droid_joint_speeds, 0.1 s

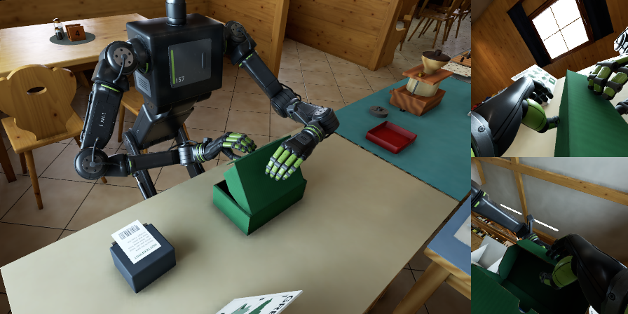R joints 29 38 -82 116 -94 -56 113, 413 3 939, 87 45 -19, 12 17 98, 38, tips 15 21 124, 21 73 125, 4 73 125, -13 74 122, -27 76 109. L joints 48 18 -32 77 96 -69 -45, 530 -7 954, -7 -58 -81, -25 80 -55, 41, tips 14 -19 124, 21 -74 126, 4 -75 125, -13 -76 122, -27 -78 109. Torso joints 399. Base. Camera 951 -542 1517, -58 53 -62, 64 77 6

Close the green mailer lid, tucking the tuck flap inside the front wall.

[-0.02, 0.09, -0.16, 0.05, 0.15, 0.05, 0.01, 0.51, 0.000, 0.000, 0.000, 0.000, 0.000, 0.000, 0.000, 0.000, 0.000, -0.001, 0.014, -0.001, 0.000, 0.000, 0.000, -0.15, 0.10, -0.05, 0.33, -0.14, 0.10, 0.00, 0.57, 0.000, 0.000, 0.000, 0.000, 0.000, 0.000, 0.000, 0.000, 0.000, 0.000, 0.000, 0.000, 0.000, 0.000, 0.000, -0.004, 0.000, 0.000, 0.00]
